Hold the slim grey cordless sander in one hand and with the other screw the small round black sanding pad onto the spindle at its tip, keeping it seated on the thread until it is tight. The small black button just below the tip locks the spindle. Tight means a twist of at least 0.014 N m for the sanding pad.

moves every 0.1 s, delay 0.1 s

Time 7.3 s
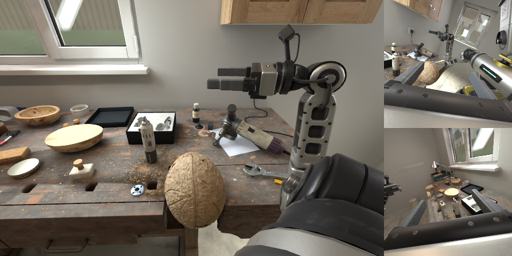C532 R515524350406507532533501595110e568589310 L433528280593507536537487408110e401572210

hold
R499505509497504498500
R497513523493509496500
R495521537489515493500
R495528548486520491500
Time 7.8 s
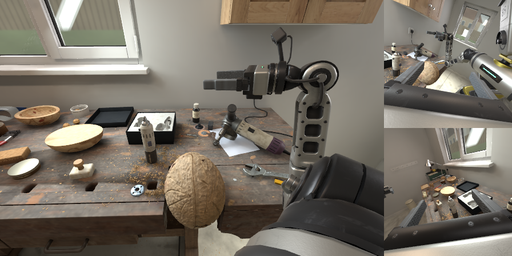C532 R514527357409513540541506591110e570588310 L433528280593507536537487408110e401572210

R495531554484523490500
R495533556483524489460
R495533556483524489460
R495533555483524489460
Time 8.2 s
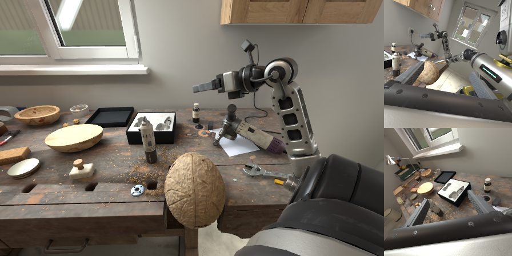C532 R512541380430539561570517569078e576581314 L433528280593507537537487408110e401572210

R496530550484523490474
R497526543486520491500e499463525
R498524539488518492500e493465524
R499525537488518492500e485472523
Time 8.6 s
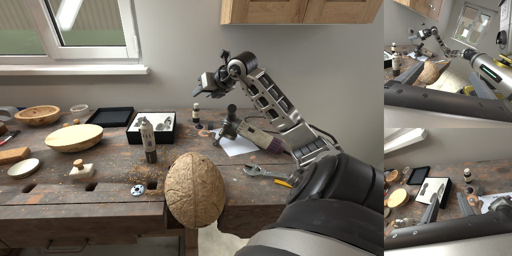C532 R510554400458561567590518540044e578565324 L433528280593507537537487408110e401572210

R501527536488518493500e470488522
R501530535488517493500e458501520
R500538534488517492500e453505517
R501545532488517492500
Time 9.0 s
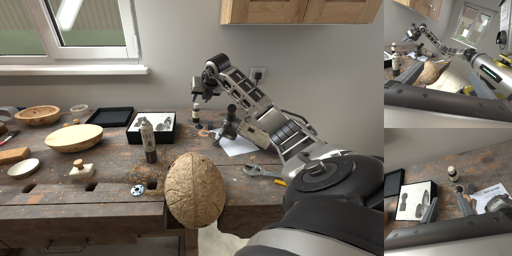C532 R511566416482577562598513513044e566559334 L433528280593507537537487408110e401572210

R502550527489515493500
R503550522491513494500e468495508
R503544517493511495500e475490507
R504532512495508496500e481489505
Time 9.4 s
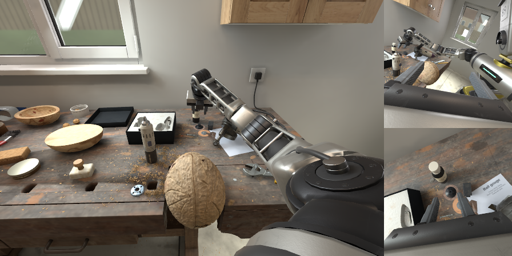C532 R512587427503586550599503490044e548558339 L433528280593507537537487408110e401572210

R502516506
hold
hold
hold
Re503497501
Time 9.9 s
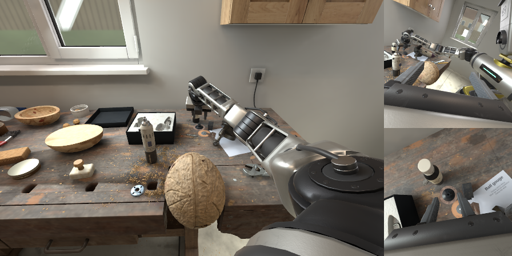C532 R513594429507588547599500485044e543556340 L433528280593507536537487408110e401573210

Re505492503
Re506489503
Re506488503
Re505489503
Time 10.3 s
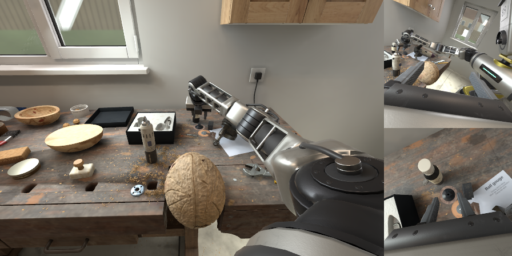C532 R513593429507588547599500485044e545553341 L433528280593507536537487408110e401572210

Re505488503
Re505488502
Re503487503
hold
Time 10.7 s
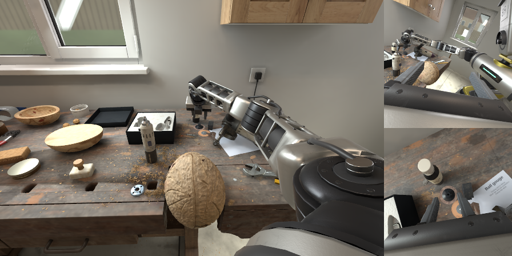C532 R513593429507588547599500485044e547548342 L433528280593507536537487408110e401572210

Re501491502
hold
hold
hold
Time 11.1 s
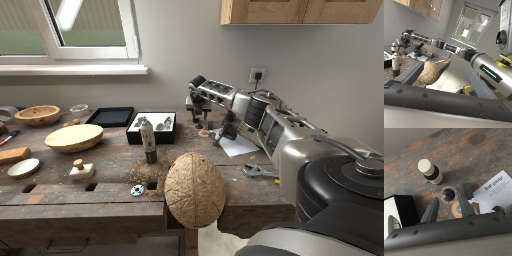C532 R513593429507588547599500485044e548544342 L433528280593507536537487408110e401573210

R499511504
R499521507
R499525509
R499523508
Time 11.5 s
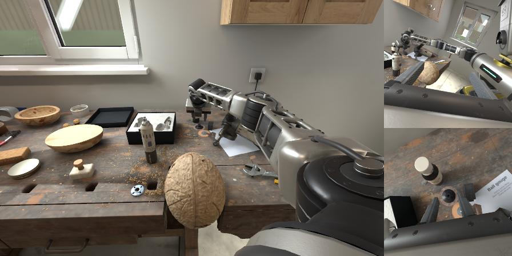C532 R513598431507588547599500485044e545546343 L433528280593507536537487408110e401573210

R499517506500501500500
R500511504
R500505502
R500502500500500500460
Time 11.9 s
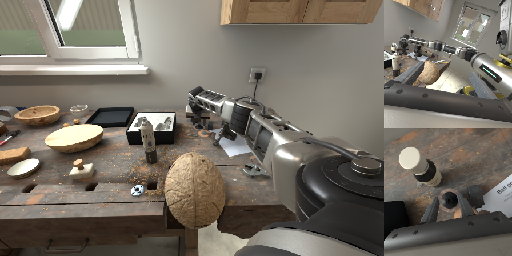C532 R512606433507588547599500484044e538549342 L433528280593507537537487408110e401573210

R499500500500499500460
R500500500500500500460
R500500500500500500484
hold
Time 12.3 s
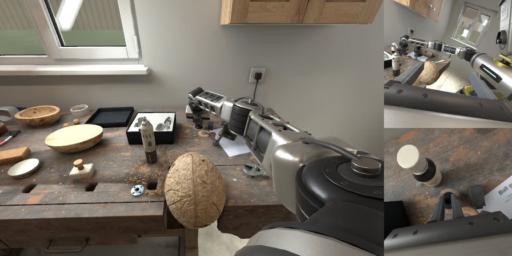C532 R512606433507588547599500485016e538549342 L433528280593507536537487408110e401573210

hold
R498486494 L503501507497499497500
R496471487500500501500 L506502514494498495500
R495458479500499502500 L509503519491497493500
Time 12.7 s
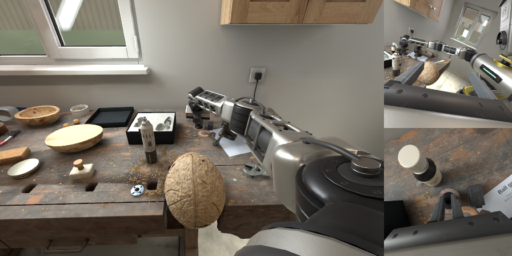C532 R512604432507588547599500485016e540548343 L433528281593506537537485408110e401573210

R491452473500496505500 L511503522489496491474
R486449469499493509500 L512505527488495489500
R482450467499490513500 L514505530487494488500
R479451466499487516500e534484491 L514505532486494487500
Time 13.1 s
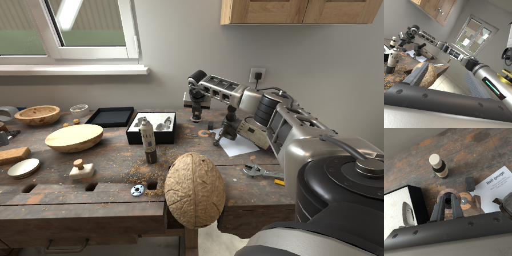C532 R508585422498588548599507490016e556542341 L438530291591500541539466414084e403574214

R478451464499486517500 L514505532485495487500
R477454462499485518500 L514506532485495487500
R476458462499484519500 L514505532486495487500
R476463460499483521500 L514506532486496486500
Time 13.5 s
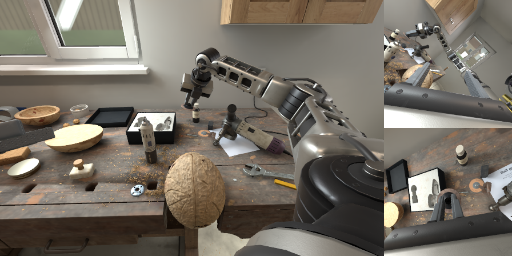C532 R498564406468584544595531510016e569536337 L444532305587493549536441428084e407576219

R475467458499482522500 L514505531487496485500
R474472456500481524500 L514505531487496485500
R473477455500479525500 L513506532487497485500
R474480453499478526500 L514506532487497485500
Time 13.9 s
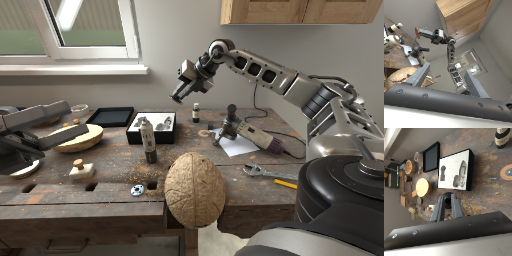C532 R488550389434568531575558532016e580535331 L451534318582485556524421444084e412577225

R475481452499478526500 L514505531488497485500
R476482452499478527500 L514504529490497487500
R477482453500479527500 L514503526491498490500
R478482454500479526500 L514500521494499494500
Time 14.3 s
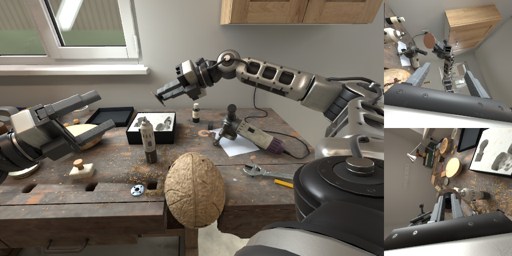C532 R477542368407538504535579550016e587533326 L457536332576479562507409460084e419578232

R480483455499480525500 L513498516497499497500
R484485462499483522500 L511497513
R488488471500487517500 L510497509
R494493484500493510500 L509497507
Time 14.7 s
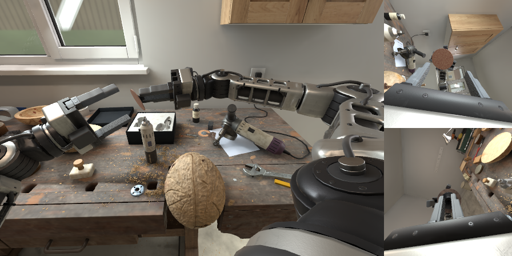C532 R468535349403503477490584553016e585535327 L463536339574478564502406465084e423576238

R498498494 L507498507
L507498507
L507498506
L505498503
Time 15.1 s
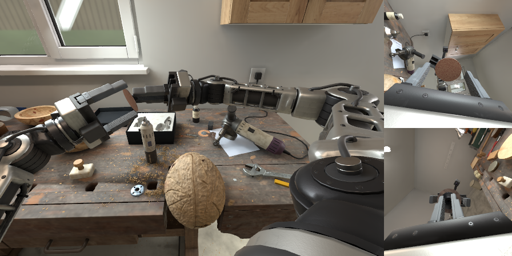C532 R466533345405494471479583552016e583536329 L466535343574478564502406465084e425574241

L502499501
hold
hold
L500500500500500499473
hold
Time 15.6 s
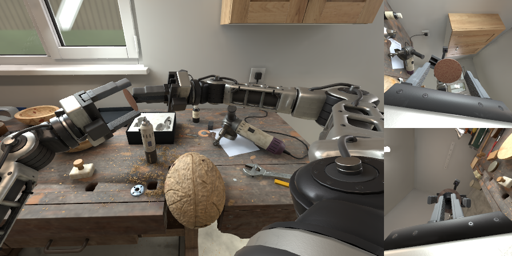C532 R467533345404495471479583552016e583536328 L467534344574478564502406465084e425573241

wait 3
L500500500500500500495
hold
hold
R500500500500500500518
hold
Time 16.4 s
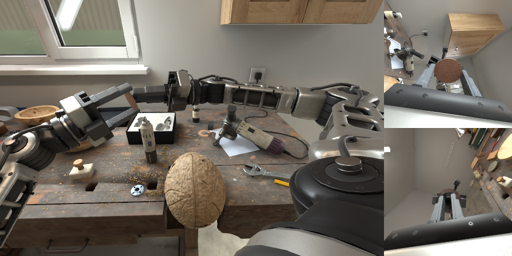C532 R466533345404495471479583552016e583536328 L467534344573478564502406465061e425574241

hold
hold
R505499505 L494502496499500500500e498503496
R513496514501501500500 L483504487497499500500e490507487
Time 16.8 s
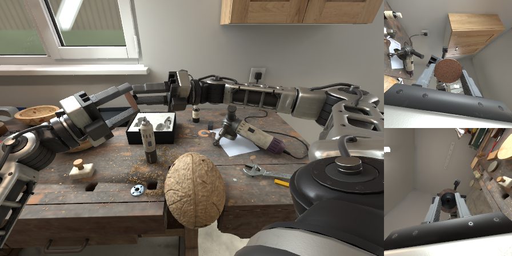C532 R467533345405495471479583552034e583536328 L467534343573478564502406465061e425574241

R506499522503509500500 L476504485487498497500e470495479
R486506526507520500500 L474501490472496493500e445464476
R472513526510528498540 L473498496462494491500e442441479
R471517524512530495540 L473498498458493490500e456433485
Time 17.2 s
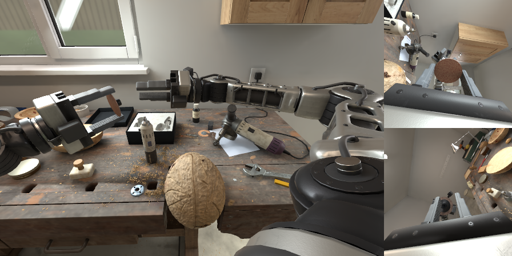C532 R465535355401496490491579561034e585535328 L457536339569493572496400493061e412569234

R477517520512528493531 L476498497460493490500e471437490
R486512514511522494500 L481498497470492492500
R492507509509516494500 L486499498479492493500
R495509506506512494500 L489499499483492494500
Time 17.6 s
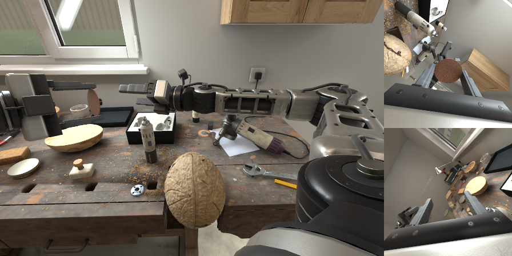C532 R457540363404504526522567571076e580536331 L448534338562522575481411541061e399543229

R496508506506511494500 L488499499483492495500
R496509506507512494500 L488498499483492496500
R498511507510518490500 L483498497475486493500
R500515509514524485500 L476498496466479490500
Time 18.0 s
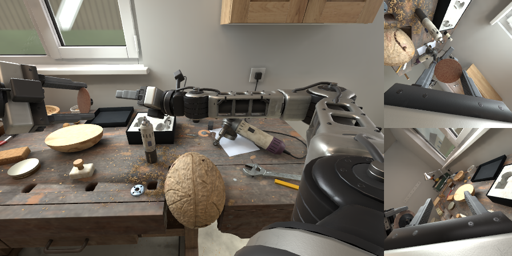C532 R455544365411509544541557571076e577536333 L442534337554538575468426560061e397532228

R505515508516527482500e468498516 L470496494463472489500
R510514506516528481500e462501515 L469495494464468490500
R515511504517528481500e459504514 L469495494467464491500
R517513500516527481500e457506512 L470495493470462493500
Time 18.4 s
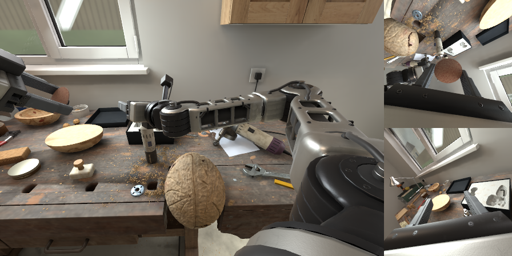C532 R458550368439515578578525557076e564537339 L430532335532569565431470566061e402511229

R516520495512520485500e464509507 L474496493475466495500
R513533489507513491500e476514504 L480495494480473496500
R510539487504506496500e485517501 L489498497488483498500
R506536488 L496499500495493499500
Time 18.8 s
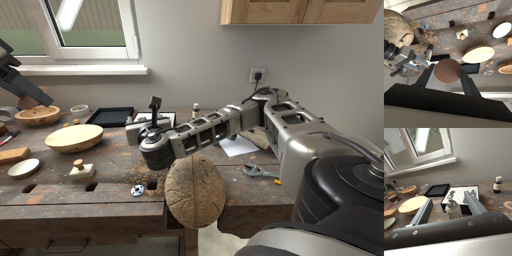C531 R464561365463511592593501537076e550541343 L419531332512587547406494534061e413500235

R503523492
R501509497
hold
hold
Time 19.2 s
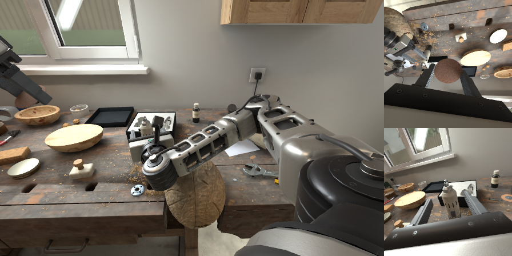C532 R466569362464510593593500536076e548545342 L419530332511588546405495532061e416499237

R496503509500501500500
R492505518
R491507521 L500500500
R492506520500500500490
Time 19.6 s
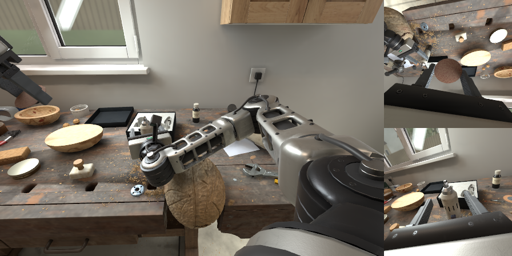C532 R463571367465510593594500535076e547545343 L419530332511588546405495532061e416499237

R493505516
R495504511
hold
R500500501500500500481
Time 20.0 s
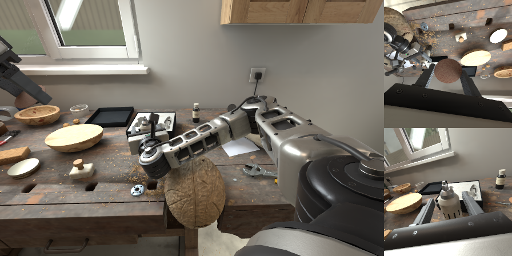C532 R461573374465510593594500535066e546546343 L419530332511588546405495532061e416499237

hold
hold
hold
R500497500500500500482
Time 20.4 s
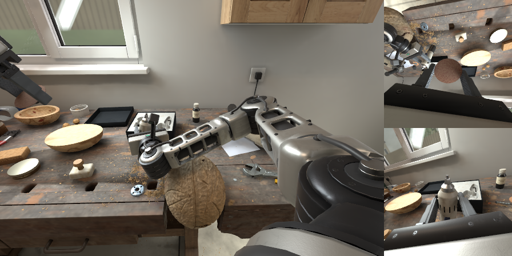C532 R461573373465511593594500535048e546546342 L419530332511588546405495532061e416499237

hold
hold
R500499500501500501500
hold
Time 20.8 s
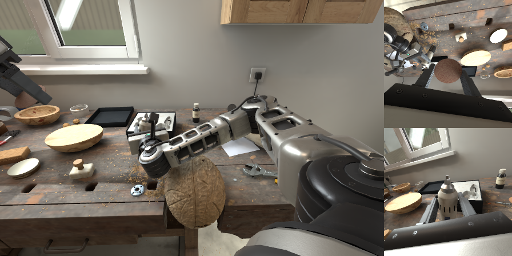C532 R461573374465511593594500535047e546546342 L419530332511588546405495532061e416499237

hold
hold
hold
hold
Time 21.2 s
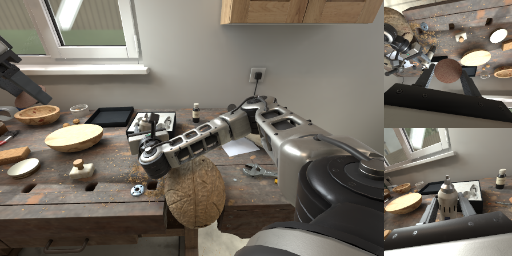C532 R461573374465511593594500535047e546546342 L419530332511588546405495532061e416499237

R500498499
hold
hold
hold
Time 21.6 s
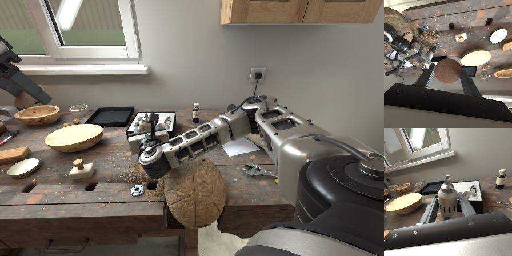C532 R461573374465511593594500535047e546546342 L419530332511588546405495532061e416499237

hold
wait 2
R500493499
R500487499
R500481500
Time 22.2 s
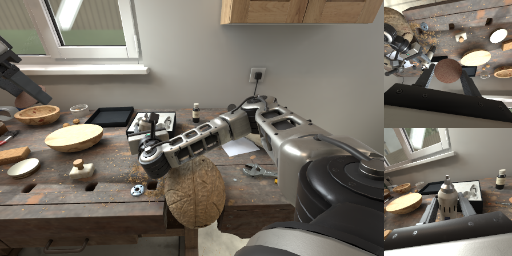C532 R461572373465511593594500535047e546545342 L419530332511588546405495532061e416499237

R500477500
R500478500
R500483500
R500490500
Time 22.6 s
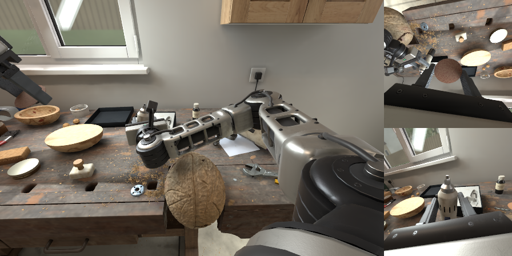C532 R461563373465511593594500535047e548542343 L419530332511588546405495532061e416499237

R500496500
hold
hold
hold
hold
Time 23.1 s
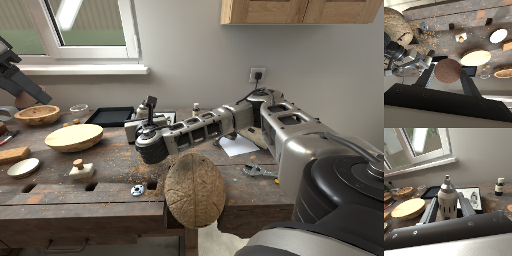C532 R461561374465511593594500535047e548541343 L419530332511588546405495532061e416499237

R500500500
hold
hold
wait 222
R501505500502500496500
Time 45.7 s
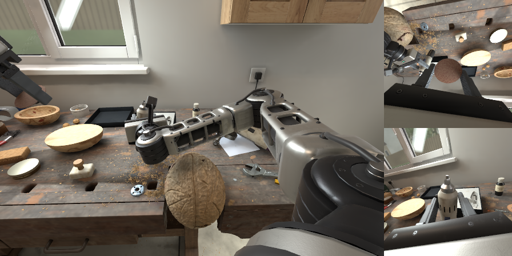C532 R461561374465511593594500535047e548542343 L419530332511588546405495532061e416499237

R501511500503500492500
R500516499504500488500e493499501
R500517499505500488500
R500517500504500491500
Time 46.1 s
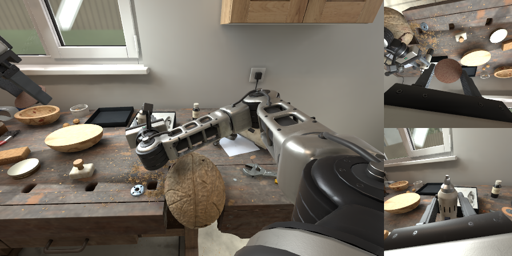C532 R461567374467511594593486535047e546542343 L419530332511588546405495532061e416499237

R500516500
R500512500500500499500
R500508499
R500504499
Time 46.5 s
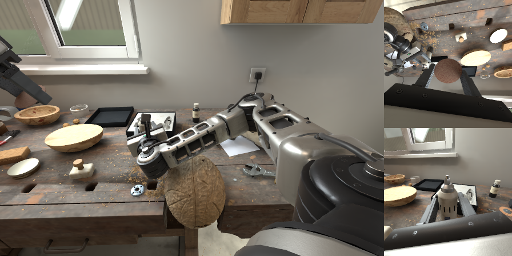C532 R461573374467511594592480534047e544544343 L419530332511588546405495532061e416499237

R500501500500500500517
hold
hold
hold
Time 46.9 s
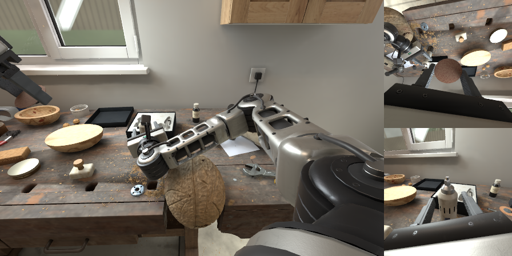C532 R461574374467511594592480534064e544544343 L419530332511588546405495532061e416499237

hold
R500500501499500503500
R499499502498500506500
R497497503497500509500
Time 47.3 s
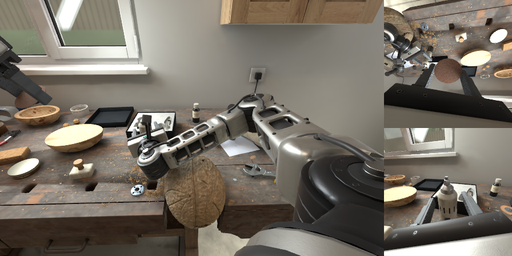C532 R461574374467511594592483535064e544544343 L419530332511588546405495532061e416499237

R497496504496500510500
R497497504497500510500
R498498503497500508500
hold
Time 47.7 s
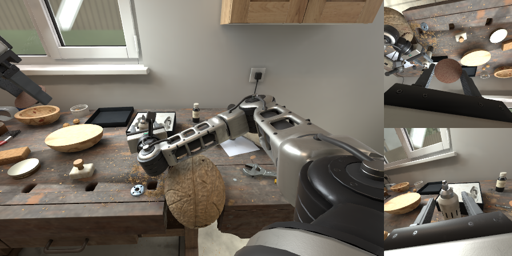C532 R460572376465510593594498535064e545545343 L419530332511588546405495532061e416499237

hold
R500500500
hold
R500500500500500501500
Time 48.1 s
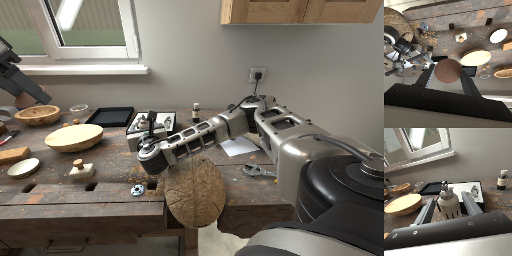C532 R459572376465511593594500535064e545545343 L419530332511588546405495532061e416499237

hold
hold
hold
hold
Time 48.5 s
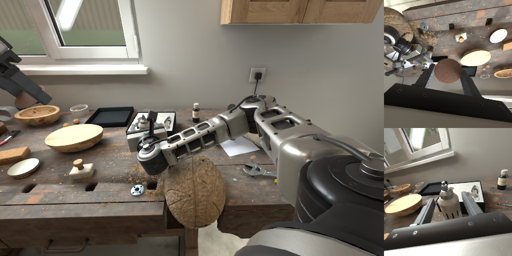C532 R459572376465511593594501535064e545545343 L419530332511588546405495532061e416499237

hold
hold
hold
hold
